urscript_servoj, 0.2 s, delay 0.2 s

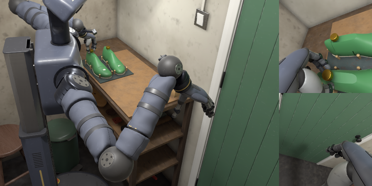R joints 57 76 -19 119 -101 98 -147, 447 -376 321, 0 0 -100, 100 0 0, 96, tips 15 -12 123, 21 106 124, 4 106 125, -13 107 122, -28 104 102. L joints 67 135 -92 134 51 -46 71, 224 569 114, 0 -1 -100, -64 -77 1, 30, tips 15 -25 124, 24 -69 126, 6 -69 125, -10 -40 66, -22 -39 59. Torso joints 714. Base. Camera 42 -1061 925, 25 78 -57, 96 -27 5
servoj([1.0033, 1.3251, -0.3358, 2.0791, -1.7576, 1.7097, -2.5619]) # right
rq_move(0) # right
set_thumb([0.015, -0.012, 0.123]) # right
set_index([0.021, 0.106, 0.124]) # right
set_middle([0.004, 0.106, 0.125]) # right
set_ring([-0.013, 0.107, 0.122]) # right
set_little([-0.028, 0.104, 0.102]) # right
servoj([1.1650, 2.3627, -1.6092, 2.3336, 0.8870, -0.7996, 1.2445]) # left
rq_move(177) # left
set_thumb([0.015, -0.025, 0.124]) # left
set_index([0.024, -0.069, 0.126]) # left
set_middle([0.006, -0.069, 0.125]) # left
set_ring([-0.010, -0.040, 0.066]) # left
set_little([-0.022, -0.039, 0.059]) # left
set_torso([0.714])
set_base([0.000, 0.000, 0.0000])

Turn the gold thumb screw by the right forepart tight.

servoj([1.0025, 1.3257, -0.3357, 2.0791, -1.7580, 1.7084, -2.5622]) # right
servoj([1.2379, 2.0694, -1.5302, 2.3276, 0.9347, -1.5859, 2.0933]) # left
set_thumb([0.015, -0.024, 0.124]) # left
set_little([-0.022, -0.039, 0.060]) # left
set_base([0.000, 0.000, -0.0001])
